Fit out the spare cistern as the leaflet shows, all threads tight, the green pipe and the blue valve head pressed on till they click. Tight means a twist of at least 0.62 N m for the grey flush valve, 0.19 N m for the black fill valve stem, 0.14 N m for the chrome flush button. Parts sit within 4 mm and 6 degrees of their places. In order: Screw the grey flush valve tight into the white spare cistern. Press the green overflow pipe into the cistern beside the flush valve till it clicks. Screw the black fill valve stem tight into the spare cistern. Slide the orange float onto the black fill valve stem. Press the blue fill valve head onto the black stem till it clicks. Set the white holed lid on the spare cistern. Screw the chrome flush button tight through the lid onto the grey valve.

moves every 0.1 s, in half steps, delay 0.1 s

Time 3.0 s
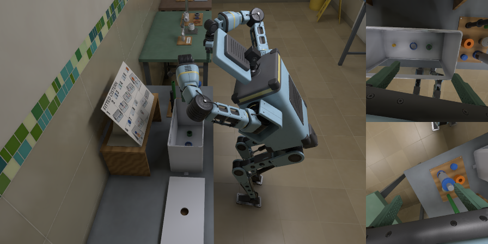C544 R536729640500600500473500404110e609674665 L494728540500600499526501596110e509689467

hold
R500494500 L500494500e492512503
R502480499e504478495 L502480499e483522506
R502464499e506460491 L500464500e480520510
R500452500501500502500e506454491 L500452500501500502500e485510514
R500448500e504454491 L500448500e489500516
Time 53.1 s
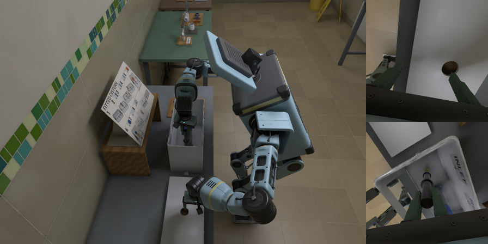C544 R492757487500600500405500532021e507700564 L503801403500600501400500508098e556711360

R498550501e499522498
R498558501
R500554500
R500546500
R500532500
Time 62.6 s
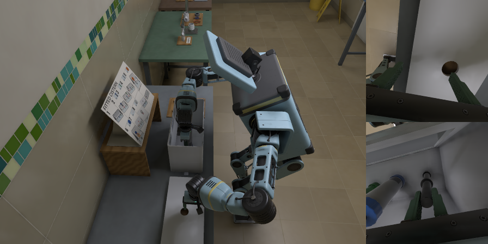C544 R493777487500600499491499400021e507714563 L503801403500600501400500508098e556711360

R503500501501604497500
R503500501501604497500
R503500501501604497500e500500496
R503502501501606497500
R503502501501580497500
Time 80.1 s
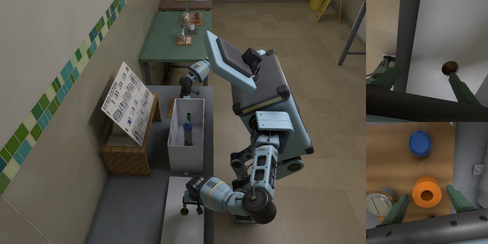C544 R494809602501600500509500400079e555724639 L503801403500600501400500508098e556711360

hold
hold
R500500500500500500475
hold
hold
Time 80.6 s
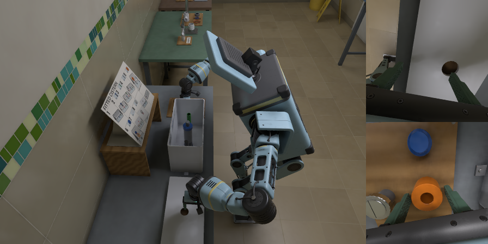C544 R494810602501600500509500400063e555725639 L503801403500600501400500508098e556711360

hold
R500498500
R500488500498500501496
R500476500
R500462500500500500500
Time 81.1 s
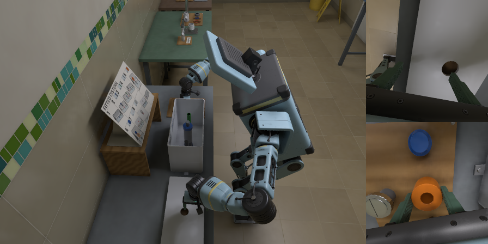C544 R494809602500600499509499400057e555724639 L503801403500600501400500508098e556711360

R500450500
R500444500e507474507
R502450499
R502468499
hold
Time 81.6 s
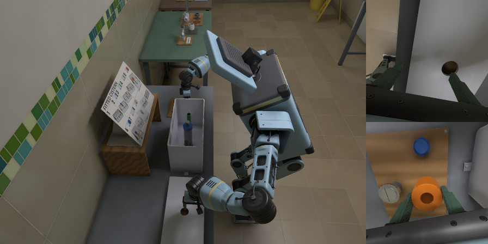C544 R494796602500600500509500400057e557719641 L503801403500600501400500508098e556711360

hold
hold
R500474500500490500500
R501444497500480500500
R500418493500476500500
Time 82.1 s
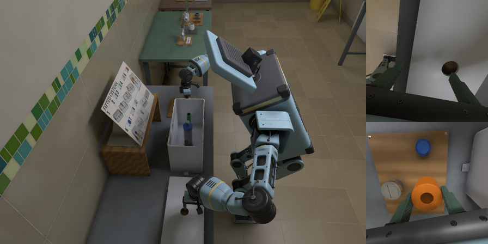C544 R494791602500600500514500401057e558718641 L503801403500600501400500508098e556711360

R500404488500474500500
R501396478500474500500
R501400467500474500500e486464497
R500402455500472500500
R500408443502472499500
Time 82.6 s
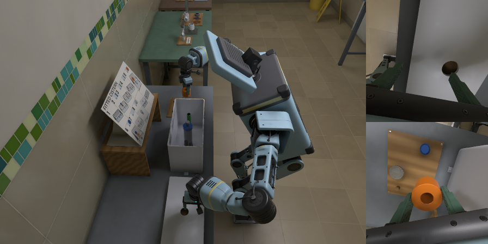C544 R494765596499600500538500407057e557710642 L503801403500600501400500508098e556711360

R499420430502474499500
R499432418500474500500
R499444411499474498500
R499454404499474498500
R498466398500474500500e435474448
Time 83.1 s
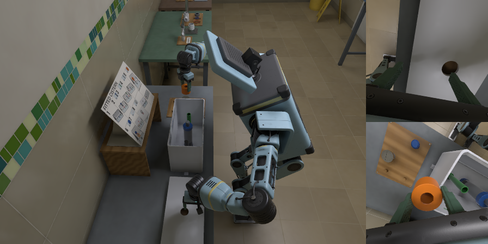C544 R494745575500600500560500420057e544704635 L503801403500600501400500508098e556711360

R499476395500472500500 Le500500500
R498484393500472500500
R500492394500474500500e438490430
R499492392498474501500e443482423
R499500392498474501500
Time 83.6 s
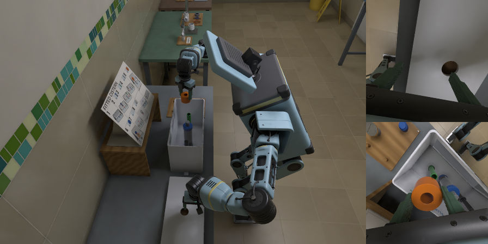C544 R493740545500600501579500438057e525699617 L503801403500600501400500508098e556711360

R498504393500474500500
R498506393500474500500
R499510392498474501500
R499512392498472501500e469498404
R499516395500472500500e475500403
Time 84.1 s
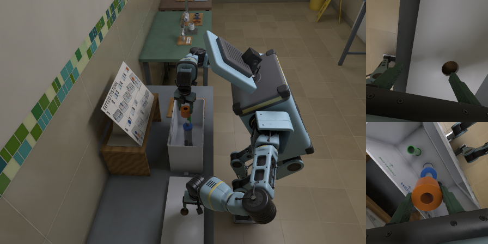C544 R493741515500600500592500460057e512698592 L503801403500600501400500508098e556711360

R499522395500474500500e482508406
R499534404498474501500e487514411
R499542418498474501500
R500546446500476500500
R499544472498478501500
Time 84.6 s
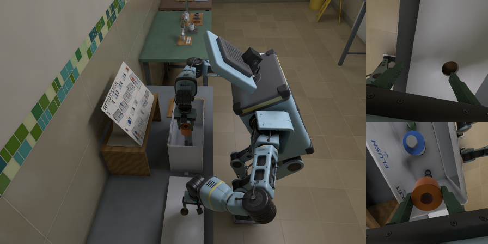C544 R493750490500600500599500485057e507700567 L503801403500600501400500508098e556711360

R499526491498488501500
hold
R500500500500500500500
hold
R500502500
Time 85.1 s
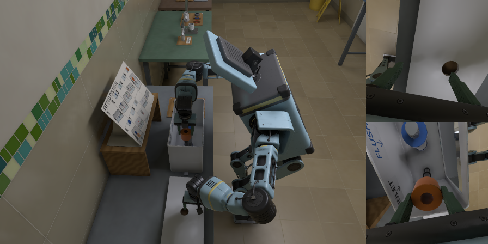C544 R493755488500600500600500492057e507704564 L503801403500600501400500508098e556711360

R500514500
R499530498
R499538498
R500536500
R500526500
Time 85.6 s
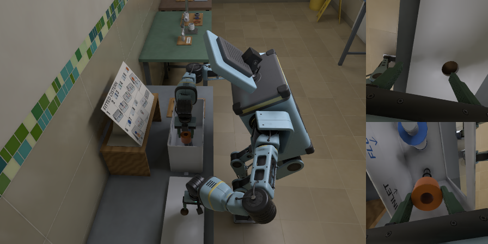C544 R493761487500600500600500492057e507707563 L503801403500600501400500508098e556711360

R500518500
R500512500
R500512500
hold
hold
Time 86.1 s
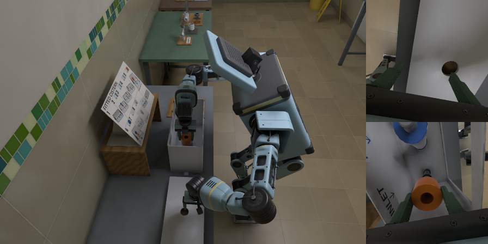C544 R493766487500600500600500492057e507710563 L503801403500600501400500508098e556711360

hold
R500518500e500502500
R500536500
R500550500
R498556501
